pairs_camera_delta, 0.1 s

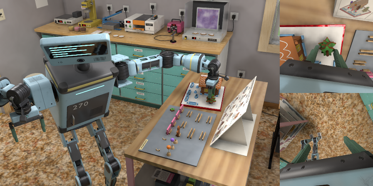R -492 184 1256, 4 87 49, -83 30 -47, 110. L 475 10 1858, 5 87 49, -55 43 -72, 50. Base. Camera 1012, -4 -87 -49

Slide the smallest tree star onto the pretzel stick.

L: position x=+0 y=-8 z=-4 | base forward=+0 left=+0 turn_left=+0.0
